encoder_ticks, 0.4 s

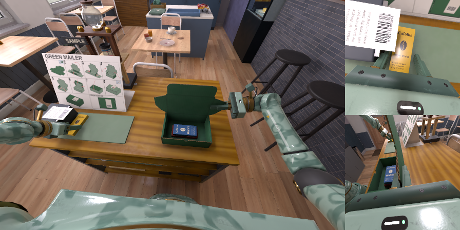R joints 36 31 -20 82 137 -93 -53, 516 -143 951, 4 97 -24, 99 -2 10, 2. L joints 36 95 -72 101 61 -14 32, 412 558 837, 60 2 -80, -8 -99 -8, 62. Torso joints 319. Base. Head 6 53. Camera 147 8 1347, 60 6 -80, 10 -100 0
2460,2396,1821,2982,3608,988,1441,2,2460,3129,1234,3193,2738,1890,2414,62,319,0,0,2048,2112,2647

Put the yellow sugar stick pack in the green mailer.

2459,2396,1821,2978,3608,987,1440,0,2459,3113,1236,3177,2742,1889,2406,62,319,0,0,2048,2112,2647
